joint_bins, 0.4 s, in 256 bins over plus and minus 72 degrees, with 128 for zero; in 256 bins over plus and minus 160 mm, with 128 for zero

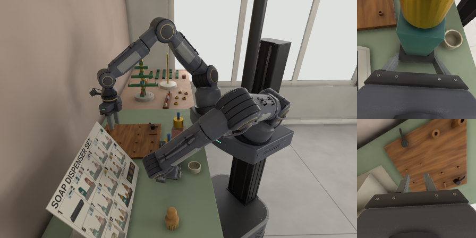R joints -16 46 -31 80 2 57 43, 553 -250 140, -1 0 -100, -76 -65 1, 39. L joints 10 65 17 81 -6 63 -125, 447 59 24, -45 -46 -77, -71 70 0, 88. Torso joints 520. Base. Camera 768 644 672, -47 -73 -50, -84 54 0

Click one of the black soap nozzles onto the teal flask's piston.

147 149 136 96 129 134 106 91 128 128 128 128 128 128 128 187 128 128 128 128
